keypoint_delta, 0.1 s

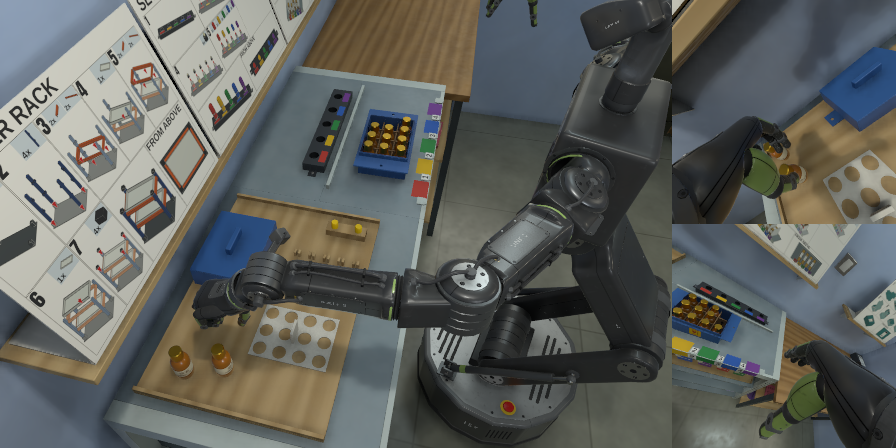R 461 610 1260, 0 100 0, -88 0 48, 96, tips 15 -12 123, 21 106 124, 4 106 125, -13 107 122, -28 104 102. L -201 802 476, 0 100 2, 96 1 -30, 38, tips 15 -20 124, 24 -73 126, 6 -73 125, -10 -40 66, -21 -39 59. Base. Camera 1778, 0 75 66, 100 0 0

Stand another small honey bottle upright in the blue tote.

R500500500 L478513467508500501498501497t500501500i500499500m500500500l500500500 B500500500
